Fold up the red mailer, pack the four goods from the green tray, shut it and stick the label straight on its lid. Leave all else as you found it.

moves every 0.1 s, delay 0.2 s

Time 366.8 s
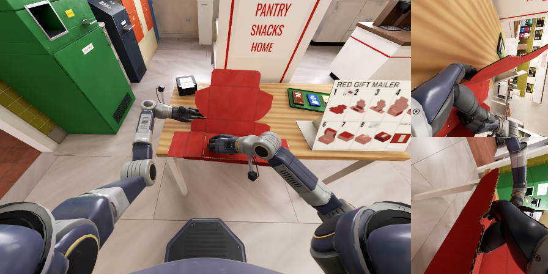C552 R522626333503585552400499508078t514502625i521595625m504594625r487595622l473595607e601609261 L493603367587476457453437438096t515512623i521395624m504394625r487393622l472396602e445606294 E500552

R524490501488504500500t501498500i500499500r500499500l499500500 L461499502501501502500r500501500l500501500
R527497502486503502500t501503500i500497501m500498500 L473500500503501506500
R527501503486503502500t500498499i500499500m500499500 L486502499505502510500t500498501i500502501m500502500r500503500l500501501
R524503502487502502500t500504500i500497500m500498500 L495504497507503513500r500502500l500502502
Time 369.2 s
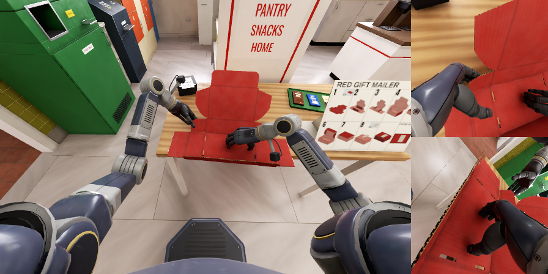C552 R541627335502598521402499517077t514501624i520593625m504593625r487594622l473593608e607603264 L489615361560564452492444417079t515498625i520403627m504405625r488404622l472403606e439603297 E500552

Ri501500500
L499500499t499507499i500497499m499500500r500501500l500501500
L497498488503500500500i500503500m500502500
L495496475506500500500t500493501i500503501m500502500r500504500l500503501
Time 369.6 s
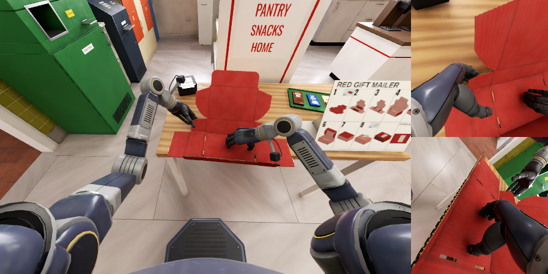C552 R541627335502598521402498517077t514501624i520593625m504593625r487594622l473593608e607603264 L489614361560563452492444417083t515500624i521402625m504404625r488404622l473405607e439603297 E500552

Rt501501500 L498495470506500499500t501482501i500509501m500504500
L503496472506500499500t501477500i500511501m500505500
L511496478505500499500t501474497i499515501m500507500r500501500l499497499
L518495483t501479496i499514501m500506500
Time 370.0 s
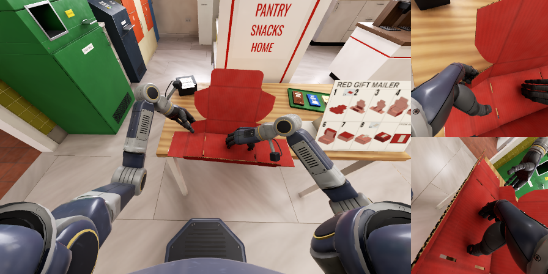C552 R541627335502598521402498517077t514500624i520593625m504593625r487594622l473593608e607603264 L489613350561567459493453412062t516485625i521407626m504409625r488408622l473411609e438612287 E500552

L523495488500501500500t499515500i500501499m500503500r500505500l499498500
L526496493i501500498m500502500r500506500l500502501
R500508500 L529497501497501500500
L531498508493500500500i501500499m500499500r500501500
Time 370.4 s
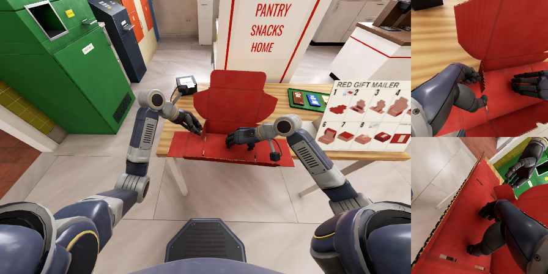C552 R541627335502598521402498517077t514500624i520593625m504593625r487594622l473593608e607603264 L498611345561568460492455411056t515484625i520414626m504414625r488412622l473409609e442614286 E500552

L530499513490500501500t500503500r500499500l499500500e512481524
L527501516488500501500t500503500i501496500m500497500r500497500l500498499e513477525
L523503519487500501500t500504500i501495500m500497500r500496500l500497499
L519505519487500501500i501495500r500498500
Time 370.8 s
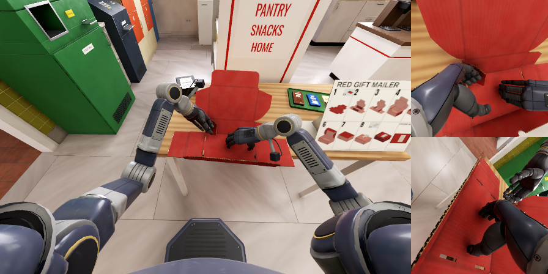C552 R541627335502598521402498517077t514501624i520593625m504593625r487594622l473593608e607603264 L511610350560562450492442419064t515493624i521414625m504413625r488413622l472411609e447606295 E500552

L514505515489500501500t500503500i500496500m500497500r500498500l500498499
L509505512492499501500i499499501m500497500
L504503507m500497500
L500501502i500502500m501499500r500501500
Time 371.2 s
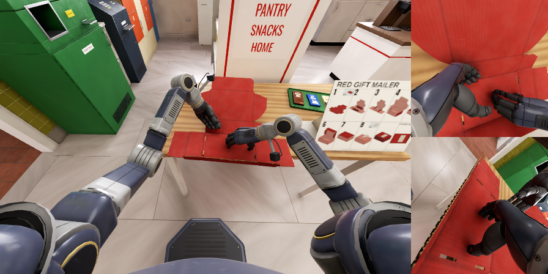C552 R541627335502598521402498517077t514501624i520593625m504593625r487594622l473593608e607603264 L518612356559554440494429430072t515496624i521408625m504411625r488410622l473408608e454596303 E500552

L496498497502500500500t501495500i500504500m501502500r500501500l500500501
L492495492504500499500t501489500i500506500m500504500r500503500l500503501
L485493488506500499500t501478499i500511500m500506499
L479493486507500499500t501475497i500514499m500509499r500503500l500503501
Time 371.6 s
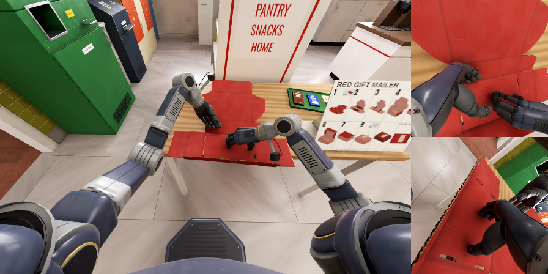C552 R541627335502598521402498517077t514501624i520593625m504593625r487594622l473593608e607603264 L516611355559555441493431428065t515492625i521412626m504412625r488411622l473409608e453598302 E500552

L472493488t499506500i500499500m500500501l499498499
L467494492t499513501i500496500m500500501r500504500l499500500
L465496498497500500500t499519501i500490500m500494500r500499500l499497499
L465498502495501501500
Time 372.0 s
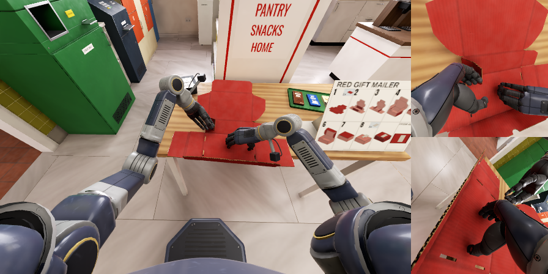C552 R541627335502598521402498517077t514501624i520593625m504593625r487594622l473593608e607603264 L505608350560558445493436424053t515485625i521418625m504416626r488414622l473414610e446604297 E500552

L477499503496501501500m500497500
L492500502498500500500
L499500500
hold
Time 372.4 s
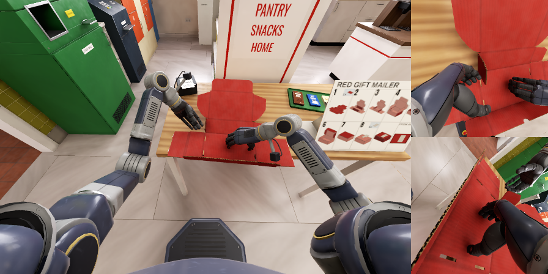C552 R541627335502598521402498517077t514501624i520593625m504593625r487594622l473593608e607603264 L495608351560556442493432427066t515494624i521413625m504413625r488412622l473414610e442602298 E500552

hold
hold
L499497500501501500500t500499500i500501500m500501500r500501500
L495481498506504501500e489491506
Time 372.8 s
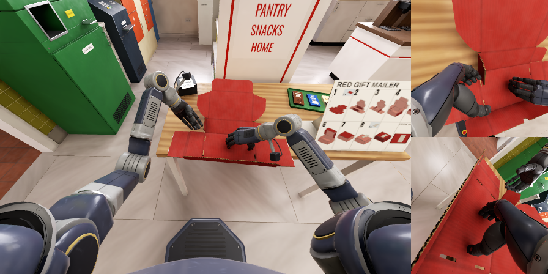C552 R541627335502598521402498517077t514501624i520593625m504593625r487594622l473593608e607603264 L495608351560556442493431427066t515494624i521413625m504413625r488412622l473414610e442602298 E500552

L489466495512508502500l500498499e476484509
L486467488514510502500t500499500i500501500m500501500r500501500l500497499e470486504
L487478480514510502500i500501500r500501500l500499499e469492497
L489492470514510502500t501494500i500504500m500501500r500501500l499498499e467502486
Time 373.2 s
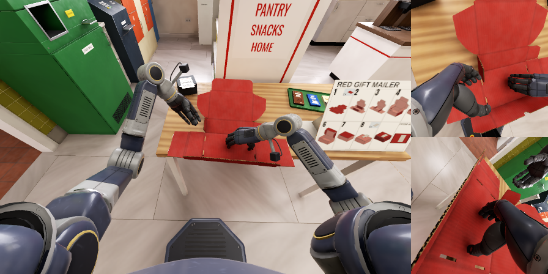C552 R541627335502598521402498517077t514501624i520593625m504593625r487594622l473593608e607603264 L491597348552565445487443419064t515493624i521414625m504414625r488413622l473414610e434597300 E500552

L491504461514510502500t500498500i500502500m500502500r500502500e464509478
L491510457514510502500t500495500i500503500l499498499e463510472
L491512457513510502500t499500500i500501500m499500500r500502500l499497499e465509469
L491512457513510502500t500501500m500501500l499497499e475514467
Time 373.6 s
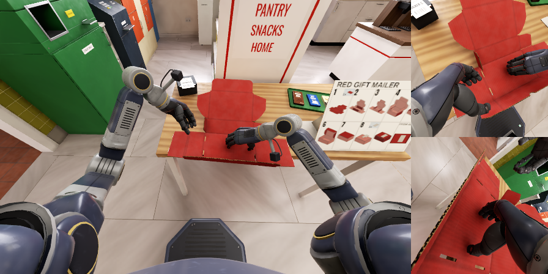C552 R541627335502598521402498517077t514501624i520593625m504593625r487594622l473593608e607603264 L486597333542579455476461411058t515489624i521417625m504415625r488415622l473416611e418600291 E500552

L491512456513510502500t501500500i500501500r500501500e487522465
L491512456514510503500t501500500m500502500r500501500l499498499e493523461
L491512458514510503500m500501500r500502500l499497498e489518457
L492514462512509502500t500499500m500502500r500501500l499499499e493518454
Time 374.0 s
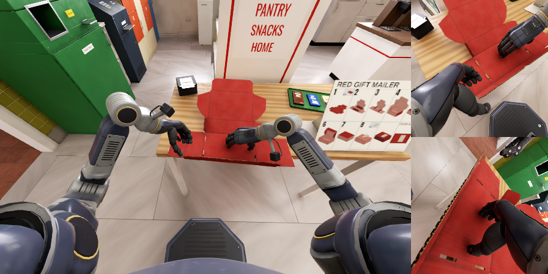C552 R541627335502598521402498517077t514501624i520593625m504593625r487594622l473593608e607603264 L482603314533588467464480409057t515489624i521418625m504416626r488416622l473417611e411609275 E500552

L493518468509507502500l499498498e504523452
L496523480505504501500e515524454
L499527491502502501500e522521457
L500529498e525519461
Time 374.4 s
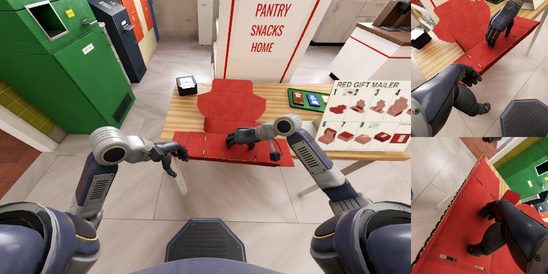C552 R541627335502598521402498517077t514500624i520593625m504593625r487594622l473593608e607603264 L479611301528593478455492411055t515488624i521418625m504418626r488417622l473417610e412618254 E500552

L500528500500501500500e524513465
L500517500e514507479
L500505500e505502494
Le500501500
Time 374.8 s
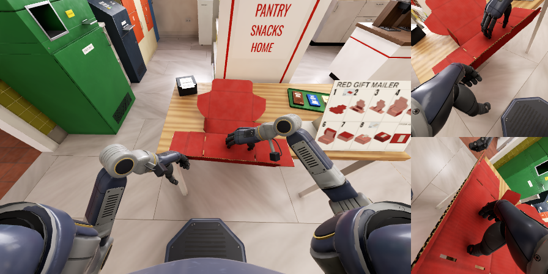C552 R541628335502598521402498517077t514501624i520593625m504593625r487594622l473593608e607603264 L479622300528593478454493412055t515488624i521418625m504418626r488417622l472416609e422624240 E500552

hold
L499500502500499500500
L499496512502497500500
L500492523503494500500
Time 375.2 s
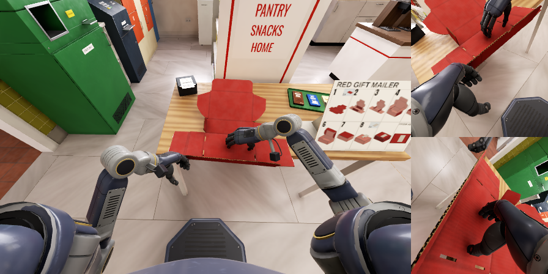C552 R541627335502598521402498517077t514501624i520593625m504593625r487594622l473593608e607603264 L479622301528593478454493411055t515488624i521418625m504418626r488417622l472416609e422624240 E500552

L503490528503492500500
L506491528504492500500
L512492525505491500500
L517492521505490500500
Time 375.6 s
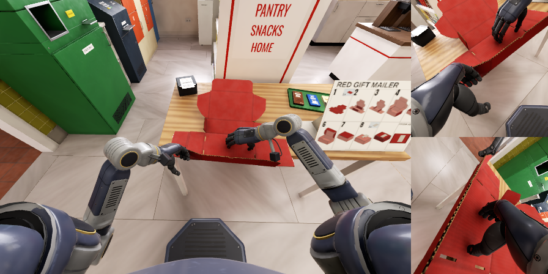C552 R541627335502598521402498517077t514500624i520593625m504593625r487594622l473593608e607603264 L480619312529594485464497407055t515488624i521418625m504419625r488417622l472416609e418622251 E500552

L523493515505490500500m500498499
L527495511505489501500t500499500i500501500m500501500r500501500l500501500
L529498506506489501500i500500501m500501500e511497524
L529499502506490501500t500497500i500502500m500504500r500504500l500503500
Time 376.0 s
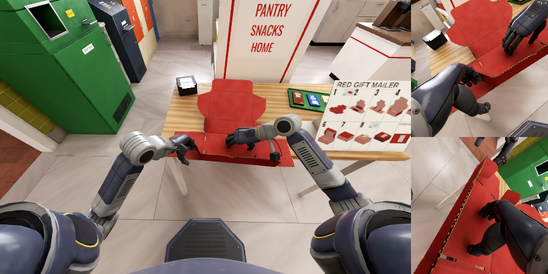C552 R541627335502598521402498517077t514500624i520593625m504593625r487594622l473593608e607603264 L490616320530595497479503402054t515488624i521420625m504418625r488418622l472416609e420620262 E500552

L525500499504493500500t500493500i500503500m500501500
L519501498502496500500t500485498i500508499m500503499r500505500l500505500
L512501497t501475495i500513498m500506499l500503500
L509501498500499500500t502474493i500515497m500509498r500505500l500505500
